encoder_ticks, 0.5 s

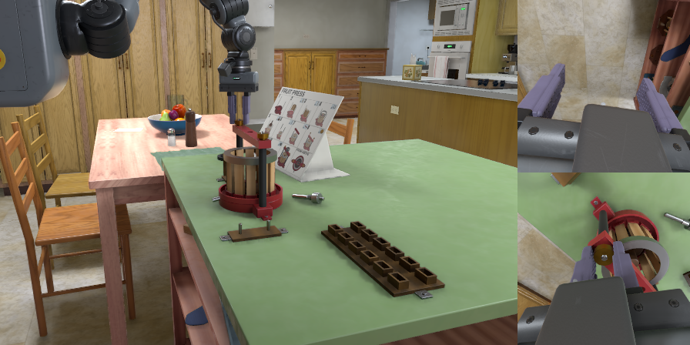R joints 135 13 94 134 47 20 135, 133 -555 199, -1 0 -100, -33 -94 0, 25. L joints 156 7 -138 120 -29 43 -162, 387 63 298, 0 0 -100, 0 -100 0, 94. Torso joints 562. Base. Camera -1043 -420 380, 95 -15 -27, -16 -99 0
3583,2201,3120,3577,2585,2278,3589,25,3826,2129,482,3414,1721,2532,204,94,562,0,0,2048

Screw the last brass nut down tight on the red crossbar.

3585,2199,3118,3579,2585,2279,3594,38,3826,2129,482,3414,1721,2532,204,94,562,0,0,2048
